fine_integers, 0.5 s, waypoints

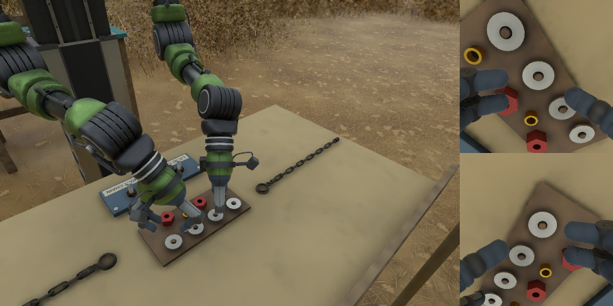R 589 -86 942, 5 0 -100, -81 -59 -4, 44, tips 0 -31 129, 12 30 131, -12 30 131. L 580 53 922, 1 0 -100, 78 -63 0, 45, tips 0 32 129, 12 -30 130, -12 -30 130. Base. Camera 932 -235 1411, -59 53 -60, 65 76 3
58856,-8572,94225,-27744,14161,-720,4426,0,-3107,12911,1151,3029,13084,-1151,3029,13084,58025,5283,92163,-28334,-13558,-95,4505,0,3194,12945,1151,-3022,13042,-1152,-3021,13042,0,0,0

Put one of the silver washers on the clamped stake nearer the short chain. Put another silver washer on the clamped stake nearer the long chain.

57680,-7791,90685,-27586,15076,16,4452,0,-3130,12918,1151,3056,13011,-1152,3056,13011,57545,4353,90762,-28303,-13646,45,4505,0,3199,12938,1151,-3010,13017,-1151,-3010,13017,-7,1,-1
